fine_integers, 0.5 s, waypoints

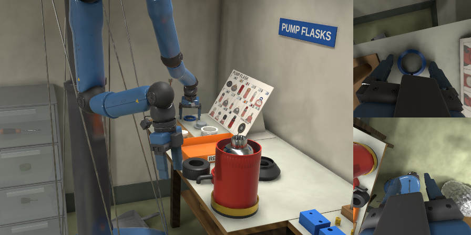R 412 -303 214, 17 -3 -99, -15 -99 0, 60. L 32 706 8, -10 24 -97, 93 38 0, 92. Base. Camera 865 -1228 735, -40 85 -33, 90 43 2
41204,-30310,21425,31055,-2372,2651,5989,3189,70611,840,-16292,-24190,-2096,9192,0,0,0

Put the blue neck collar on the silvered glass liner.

41205,-30309,21419,31056,-2373,2650,5989,3208,70625,882,-16298,-24191,-2054,6103,0,-12,1
